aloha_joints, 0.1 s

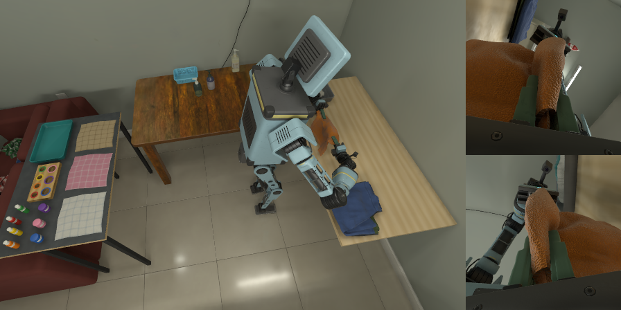R joints 52 51 -75 102 -18 40 -34, 372 -73 963, 0 100 -5, 19 -5 -98, 14. L joints 55 55 -80 101 -13 44 -16, 371 104 961, -1 -100 -6, 20 -6 98, 14. Torso joints 505. Base. Camera -341 -901 2207, 5 55 -83, 99 -15 -4
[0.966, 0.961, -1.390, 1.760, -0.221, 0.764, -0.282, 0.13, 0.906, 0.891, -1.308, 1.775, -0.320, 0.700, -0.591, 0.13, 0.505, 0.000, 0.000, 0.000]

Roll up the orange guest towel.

[0.999, 0.963, -1.427, 1.749, -0.196, 0.769, -0.144, 0.06, 0.931, 0.895, -1.337, 1.769, -0.283, 0.694, -0.468, 0.07, 0.505, 0.000, 0.000, 0.000]
